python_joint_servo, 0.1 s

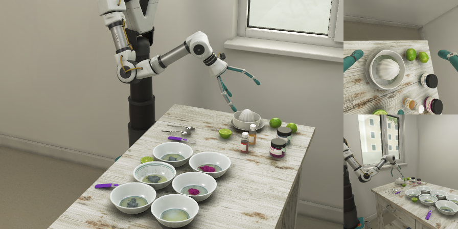R joints 26 12 -26 106 31 -84 52, 659 -37 151, 46 43 -78, 88 -36 32, 169, tips 0 -91 200, 79 46 200, -79 45 200. Torso joints 505. Camera 1860 -1783 1064, -61 66 -43, 74 67 -1
arm.servo_j([0.460, 0.215, -0.456, 1.845, 0.544, -1.465, 0.903])
arm.gripper.move(0.169)
arm.move_thumb(0.000, -0.091, 0.200)
arm.move_index(0.079, 0.046, 0.200)
arm.move_middle(-0.079, 0.045, 0.200)
torso.move(0.505)

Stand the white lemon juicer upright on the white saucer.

arm.servo_j([0.489, 0.237, -0.443, 1.918, 0.580, -1.547, 0.943])
arm.move_middle(-0.079, 0.046, 0.200)
